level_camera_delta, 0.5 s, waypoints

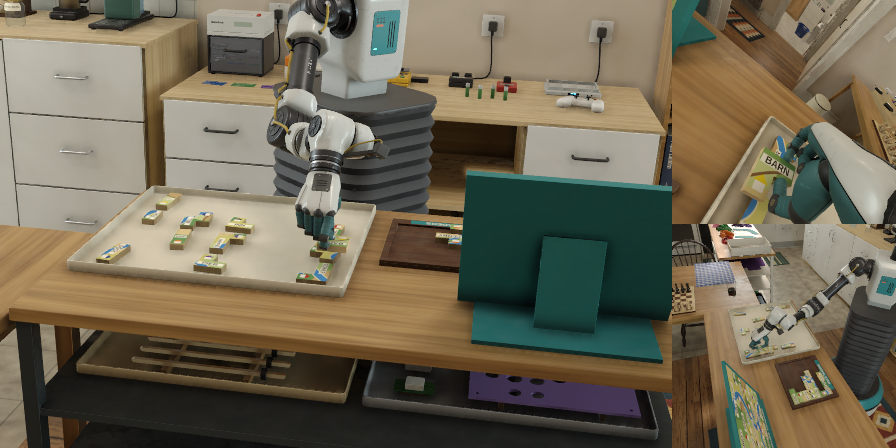R 1 655 1628, 0 100 -1, -16 -1 -99, 13, tips 18 27 107, 18 65 108, 6 45 63, -10 42 56, -22 42 51. Base. Camera 708, 1 35 94, 100 -3 0

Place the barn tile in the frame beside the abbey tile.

R687502546501502500487t501510495i502488494r500500500l500500500 B500500500
